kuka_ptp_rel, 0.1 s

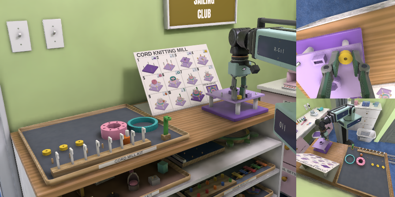R joints 78 92 13 13 0 -93 170, 147 -476 98, 0 0 -100, 93 36 0, 25. Torso joints 614. Base. Camera 471 619 421, 3 -96 -28, -100 -2 -5

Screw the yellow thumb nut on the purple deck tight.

PTP_REL {A1 0.01, A2 0.00, A3 0.0, A4 0.0, A5 0.01, A6 0.01, A7 -0.13}
GRIP(35.5)
